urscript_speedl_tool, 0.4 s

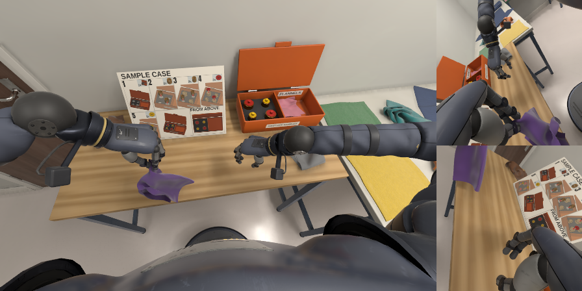R 104 553 274, 0 100 0, -89 0 46, 34, tips 15 22 124, 24 71 126, 6 71 125, -10 40 66, -22 39 59. L -168 400 196, 0 100 0, -97 0 -24, 0, tips 17 -33 124, 25 -48 125, 6 -46 125, -10 -43 56, -22 -42 51. Base. Head -8 58. Camera 1527, 0 85 53, 100 0 0

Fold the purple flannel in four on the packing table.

speedl(in_tool([0.000, 0.000, 0.000, 0.00, 0.00, 0.00]), a=5) # right
rq_move(163) # right
set_thumb([0.000, 0.000, 0.000]) # right
set_index([0.000, 0.000, 0.000]) # right
set_middle([0.000, 0.000, 0.000]) # right
set_ring([0.000, 0.000, 0.000]) # right
set_little([0.000, 0.000, 0.000]) # right
speedl(in_tool([-0.018, -0.002, -0.043, 0.00, 0.00, 0.03]), a=5) # left
rq_move(255) # left
set_thumb([0.000, 0.000, 0.000]) # left
set_index([0.000, 0.000, 0.000]) # left
set_middle([0.000, 0.000, 0.000]) # left
set_ring([0.000, 0.000, 0.000]) # left
set_little([0.000, 0.000, 0.000]) # left
set_base([0.000, 0.000, 0.000])
set_head([0.00, 0.00])
